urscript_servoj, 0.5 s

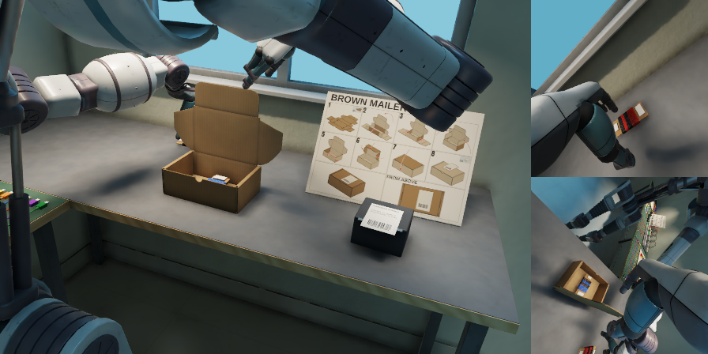R joints 66 37 -52 90 104 -90 -127, 667 -75 328, 35 51 -78, -92 35 -19, 45, tips 21 13 153, 21 102 155, 9 55 93. L joints 48 22 -36 69 15 -64 25, 855 233 80, 0 15 -99, -100 -1 -1, 65, tips 21 0 153, 21 -116 155, 9 -55 93. Torso joints 567. Base. Camera -349 -413 575, 86 26 -44, 31 -95 5
servoj([1.1473, 0.6375, -0.9146, 1.5792, 1.8185, -1.5753, -2.2216]) # right
rq_move(159) # right
set_thumb([0.021, 0.013, 0.153]) # right
set_index([0.021, 0.102, 0.155]) # right
set_middle([0.009, 0.055, 0.093]) # right
servoj([0.8315, 0.3770, -0.6311, 1.2057, 0.2575, -1.1125, 0.4349]) # left
rq_move(115) # left
set_thumb([0.021, 0.000, 0.153]) # left
set_index([0.021, -0.116, 0.155]) # left
set_middle([0.009, -0.055, 0.093]) # left
set_torso([0.567])
set_base([0.000, 0.000, 0.0000])

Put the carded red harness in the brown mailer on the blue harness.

servoj([1.1475, 0.6370, -0.9146, 1.5778, 1.8186, -1.5756, -2.2222]) # right
set_thumb([0.021, 0.012, 0.154]) # right
set_index([0.021, 0.103, 0.155]) # right
servoj([0.8811, 0.3174, -0.6389, 1.0206, 0.2456, -1.0071, 0.4129]) # left
rq_move(143) # left
set_thumb([0.021, -0.010, 0.153]) # left
set_index([0.021, -0.107, 0.155]) # left
